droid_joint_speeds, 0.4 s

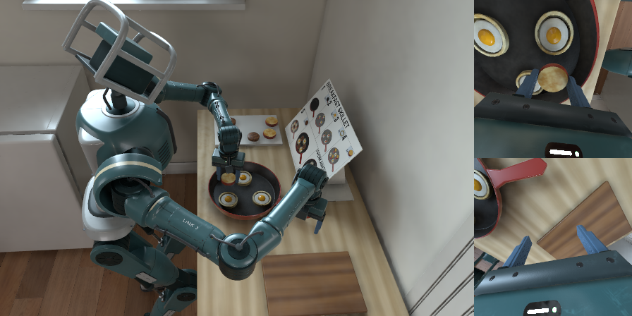R joints 83 44 -80 88 -95 94 -11, 520 -239 143, 1 1 -100, 81 -58 0, 90. L joints 63 26 -79 118 67 -99 -23, 341 53 59, 1 0 -100, -94 35 -1, 56. Torso joints 379. Base. Camera 190 -853 1068, 14 70 -70, 99 -16 3

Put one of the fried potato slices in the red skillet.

[0.00, 0.00, 0.00, 0.00, 0.00, 0.00, 0.00, 0.18, -0.11, 0.00, -0.11, -0.09, -0.17, 0.14, -0.05, 0.51, 0.000, 0.000, 0.000, 0.000]
